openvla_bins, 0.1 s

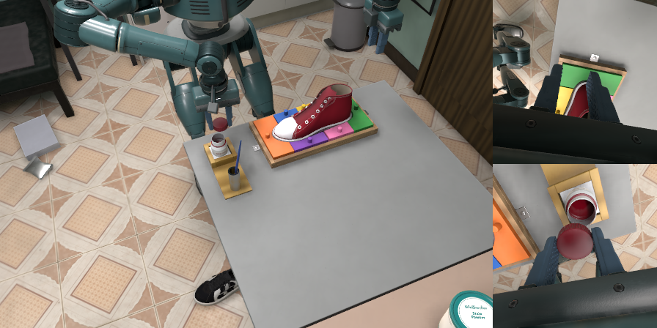R -70 -110 1139, 6 63 77, -97 22 -11, 39. L 357 -328 1180, 6 63 78, 35 72 -60, 30. Base. Camera 1647, -6 -63 -77

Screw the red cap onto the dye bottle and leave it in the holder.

126 132 127 127 115 112 78 128 128 128 128 128 128 70 128 128 128
